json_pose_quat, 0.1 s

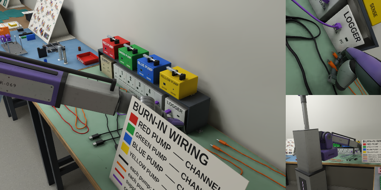R 766 -31 798, 18 -25 -95, 82 57 1, 0, tips 17 38 104, 18 65 104, 6 36 86, -9 31 78, -18 32 70. Base. Camera 483 -861 1530, 16 84 -51, 98 -20 -1
{"arm": {"position": [0.766, -0.031, 0.798], "rotation": [0.139, 0.459, 0.875, -0.068], "gripper": 0.000, "thumb": [0.017, 0.038, 0.104], "index": [0.018, 0.065, 0.104], "middle": [0.006, 0.036, 0.086], "ring": [-0.009, 0.031, 0.078], "little": [-0.018, 0.032, 0.070]}, "base": [0.000, 0.000, 0.000]}

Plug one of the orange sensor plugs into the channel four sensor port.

{"arm": {"position": [0.765, -0.031, 0.793], "rotation": [0.138, 0.457, 0.876, -0.071], "thumb": [0.017, 0.037, 0.103], "index": [0.018, 0.064, 0.105], "ring": [-0.009, 0.031, 0.077]}}
